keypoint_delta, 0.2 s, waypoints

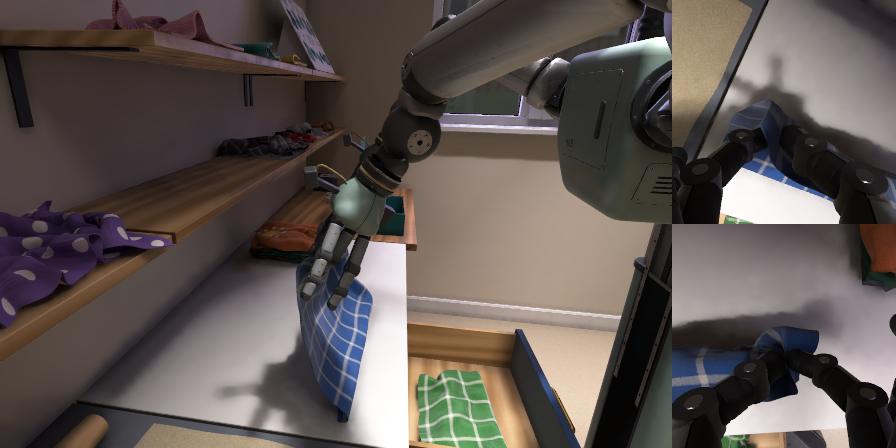R 43 250 916, -49 87 9, 17 0 99, 0, tips 0 -8 144, 23 77 145, 0 9 147, -23 87 141. L -25 248 553, -54 84 9, -15 -20 97, 0, tips 0 5 145, 23 -86 142, 0 -11 148, -23 -78 145. Base. Camera 1268, 1 32 95, 100 -2 0

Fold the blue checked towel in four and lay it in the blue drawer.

R485517503496498500496498500t500514493i500500500m500476487r500502499 L484516503499500502499500502t500467476i500500500m500549461r500500500 B500500500
